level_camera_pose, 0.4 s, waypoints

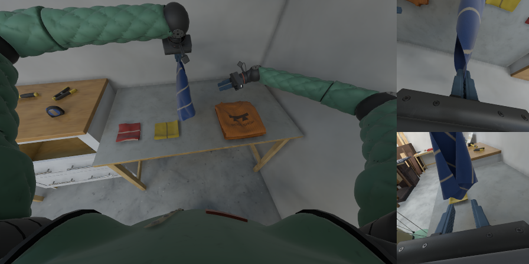R 133 477 697, -93 34 -12, -13 0 99, 34. L -96 294 655, -11 81 58, -98 1 -20, 2. Base. Head 0 53. Camera 1554, 0 80 60, 100 0 0
R533619424407534488487500599034 L476573414489581558402501480002 B500500500 E500500

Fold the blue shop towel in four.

L477574412506573568400504505004
